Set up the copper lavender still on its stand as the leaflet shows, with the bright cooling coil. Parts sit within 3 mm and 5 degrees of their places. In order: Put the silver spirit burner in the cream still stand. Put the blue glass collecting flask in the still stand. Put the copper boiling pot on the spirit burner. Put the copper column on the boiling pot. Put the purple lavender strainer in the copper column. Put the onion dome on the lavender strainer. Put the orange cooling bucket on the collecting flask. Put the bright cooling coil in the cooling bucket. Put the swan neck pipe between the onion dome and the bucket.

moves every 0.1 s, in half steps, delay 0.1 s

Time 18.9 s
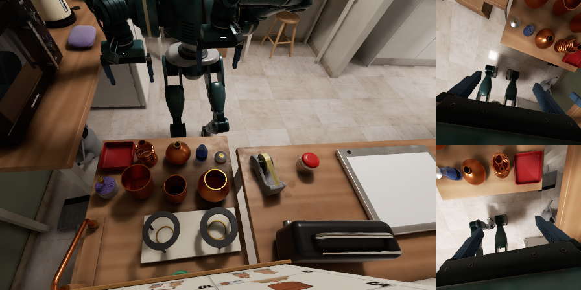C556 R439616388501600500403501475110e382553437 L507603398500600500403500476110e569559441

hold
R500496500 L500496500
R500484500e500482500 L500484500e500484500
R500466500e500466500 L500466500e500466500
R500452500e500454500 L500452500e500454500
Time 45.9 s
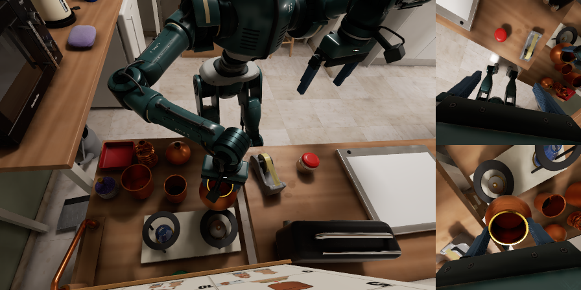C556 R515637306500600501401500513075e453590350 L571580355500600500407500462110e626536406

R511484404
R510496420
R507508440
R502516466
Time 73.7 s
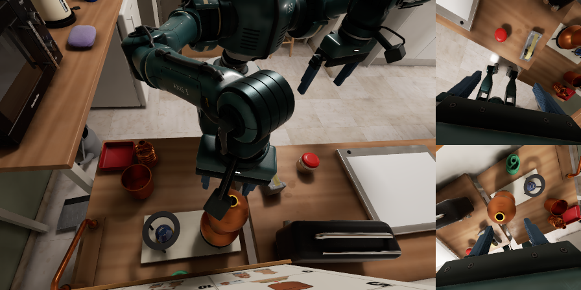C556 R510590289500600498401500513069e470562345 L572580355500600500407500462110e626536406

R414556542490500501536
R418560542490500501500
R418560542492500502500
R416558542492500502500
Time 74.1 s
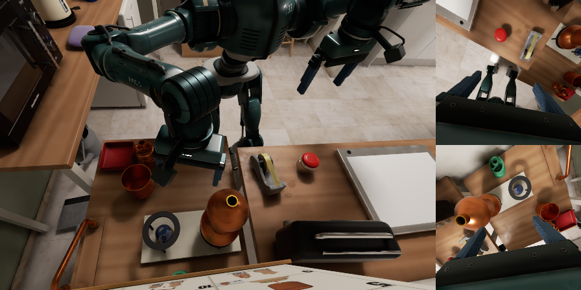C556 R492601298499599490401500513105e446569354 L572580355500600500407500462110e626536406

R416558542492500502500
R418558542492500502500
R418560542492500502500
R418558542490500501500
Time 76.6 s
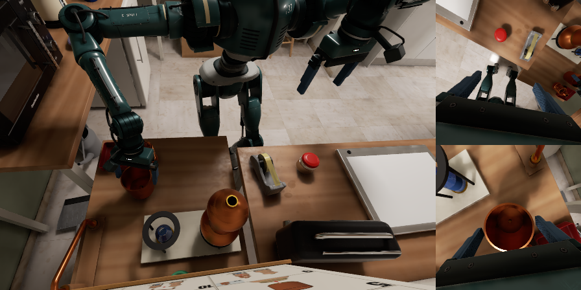C556 R449660319496596473401500513109e414577393 L571580355500600500407500462110e626536406

R500508500
hold
hold
R500500500500500500477
hold
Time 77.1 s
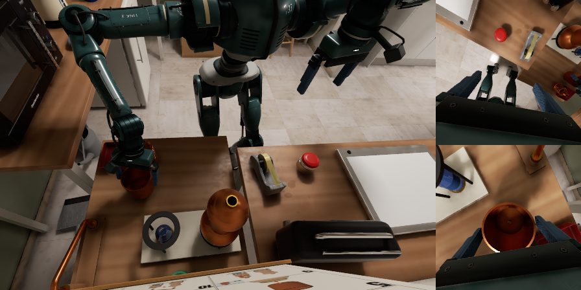C556 R449661319496596473401500513109e414578392 L571580355500600500407500462110e626536406

hold
hold
R500496500
R500476500
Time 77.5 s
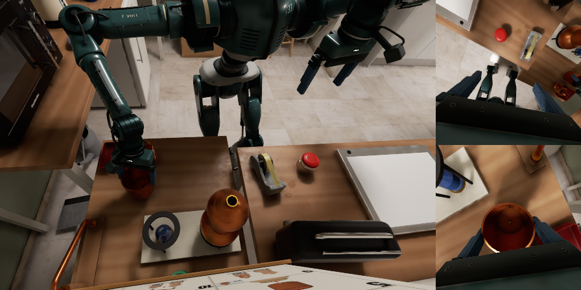C556 R449661319496596473401500513095e414578392 L571580355500600500407500462110e626536406

R502450498
R506422490
R513406479
R528406459
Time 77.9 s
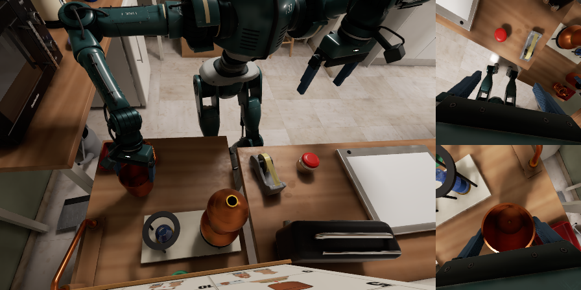C556 R449652318496596473401500513095e413577394 L571580355500600500407500462110e626536406

R539416442
R550432428
R554442421e540504418
R556448417e550496414 Le502496502
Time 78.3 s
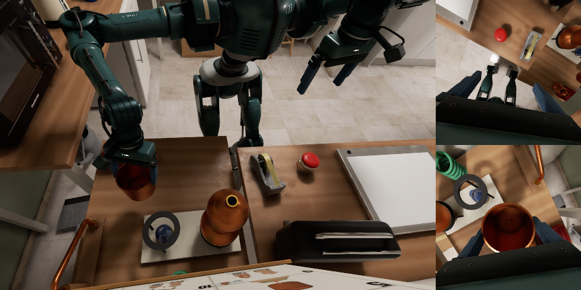C556 R456635307496596473401500513095e417578385 L571580355500600500407500462110e626536406

R556450417e558492417
R558452415e564492421
R558464419e568488427
R545496434
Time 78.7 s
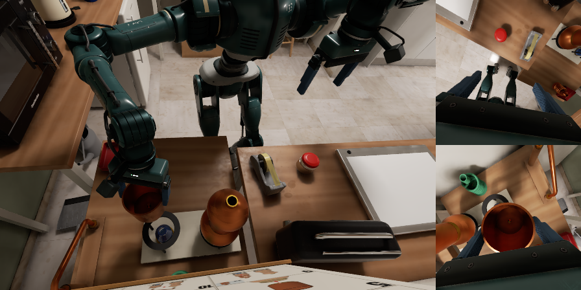C556 R468624290496596473401500513095e429577367 L572580355500600500407500462110e626536406

R530526455
R513538477
R504532494
R500518500
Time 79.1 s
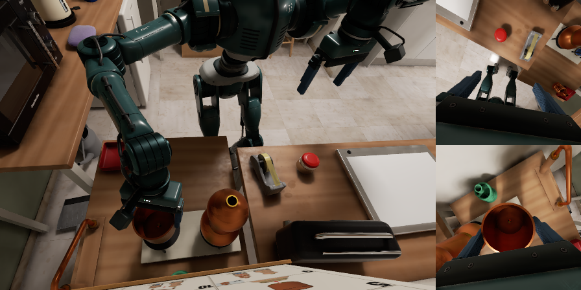C556 R475627279496596473401500513095e438577358 L571580355500600500407500462110e626536406

R500510502
hold
hold
hold
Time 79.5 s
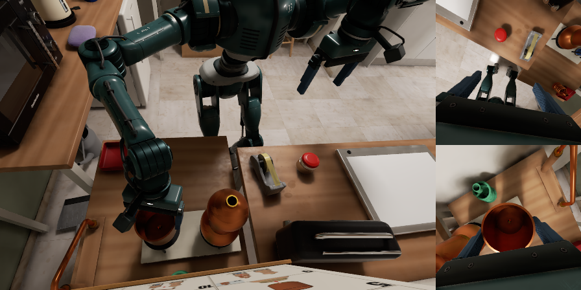C556 R475630279496596473401500513095e438578359 L571580355500600500407500462110e626536406

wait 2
R498514500
R498528502
R498530502
R500522500
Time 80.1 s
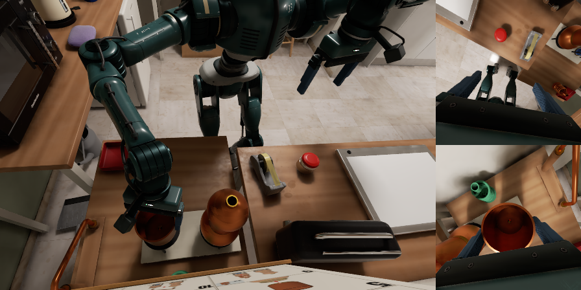C556 R475633279496596473401500513095e438579359 L571580355500600500407500462110e626536406

R500514500
R500508500500500500513
hold
R500502502
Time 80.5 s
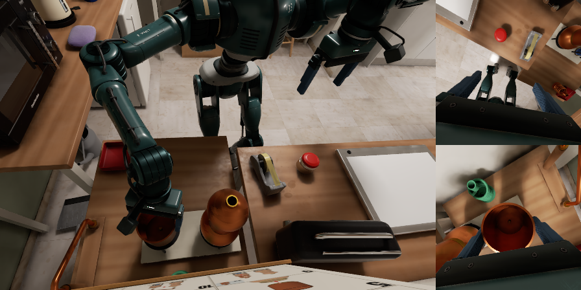C556 R475636279496596473401500513097e438580359 L571580355500600500407500462110e626536406

hold
R500496500
R500476500
R500450506
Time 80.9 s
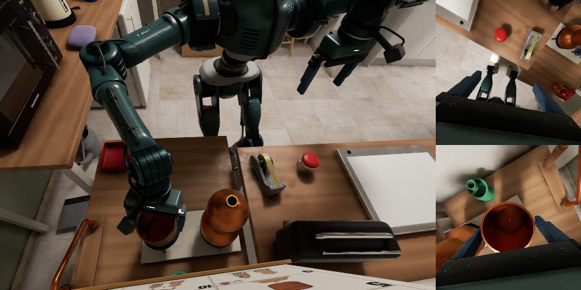C556 R475636280496596473401500513108e438580359 L571580355500600500407500462110e626536406

R489434527
R477432553502500500460
R466464580504500500460
R461500598508500500460
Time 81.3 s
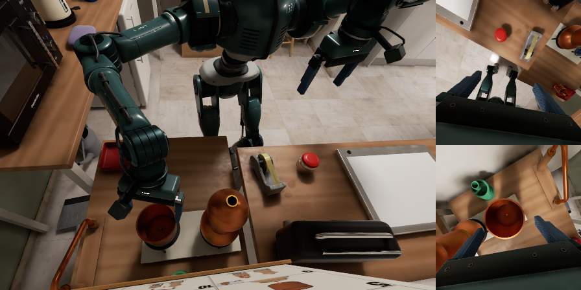C556 R473624285496596473401500513103e433577363 L572580355500600500407500462110e626536406

R457526606508500498460
R459532606508500498460
R458534608508500498461
R458534608508500500500
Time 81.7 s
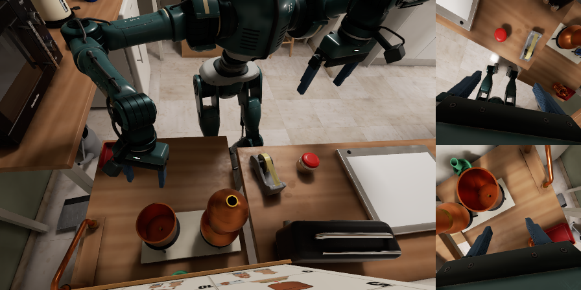C556 R464627306497597477401500513067e421577379 L571580355500600500407500462110e626536406

R456534608508500500500e457498596
R457534606508500498500e465502598
R457534606510500499500e471502601
R459534602510500499500e479498601
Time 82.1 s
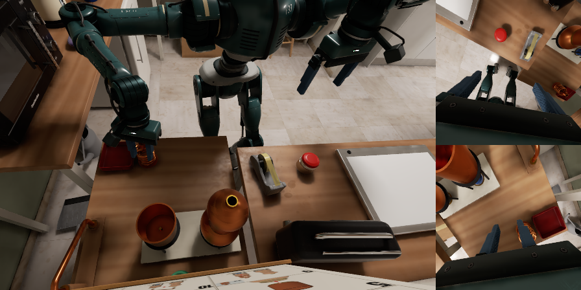C556 R456634328497598482401499513037e412577399 L572580355500600500407500462110e626536406

R465536590
R472540571
R484536541502500500500
R493530518
